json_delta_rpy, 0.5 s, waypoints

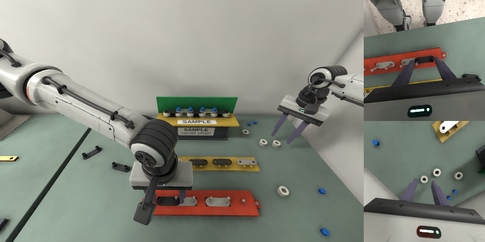R 566 -367 58, 0 0 -100, 63 78 0, 48. L 286 65 52, 0 0 -100, -9 100 0, 71. Base. Camera 153 9 485, 73 8 -68, 11 -99 0

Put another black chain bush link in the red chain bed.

{"right": {"position": {"x": -0.3, "y": -0.4, "z": 0.0}, "rotation": {"roll": 0.0, "pitch": 0.0, "yaw": -0.5}}, "left": {"position": {"x": 20.4, "y": 43.0, "z": 31.7}, "rotation": {"roll": -0.1, "pitch": -0.2, "yaw": -2.8}, "grip": 0.60}}
